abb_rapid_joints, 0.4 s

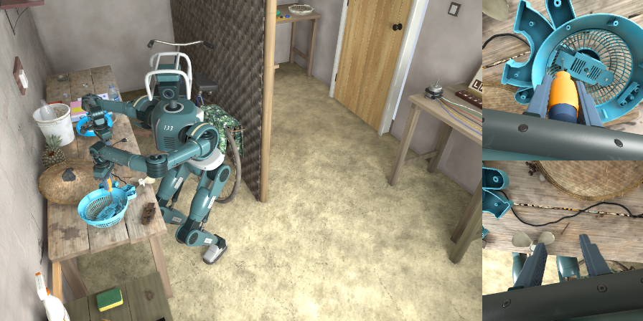R joints 96 62 -72 132 108 -105 -100, 313 -225 234, 0 0 -100, -13 -99 0, 46. L joints 101 9 -93 86 100 -88 18, 445 -32 182, 1 -2 -100, 85 53 0, 30. Torso joints 257. Base. Camera 1021 1305 1349, -59 -52 -62, -65 76 -1
T_ROB_R: MoveAbsJ [96.2,62.0,-71.8,131.7,108.4,-105.3,-99.6], vmax, fine, tool0;
T_ROB_R: g_MoveTo 45.7;
T_ROB_L: MoveAbsJ [100.7,9.1,-93.0,85.7,100.4,-88.4,18.3], vmax, fine, tool0;
T_ROB_L: g_MoveTo 30.0;
Set_torso [257.0];
Set_base [0.0,0.0,0.0];

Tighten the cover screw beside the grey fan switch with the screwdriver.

T_ROB_R: MoveAbsJ [96.2,62.0,-71.8,131.4,108.4,-105.4,-99.8], vmax, fine, tool0;
T_ROB_L: MoveAbsJ [98.8,9.4,-92.6,85.7,99.2,-88.2,-10.2], vmax, fine, tool0;
T_ROB_L: g_MoveTo 0.0;
Set_torso [256.2];
Set_base [-0.1,-0.2,0.0];
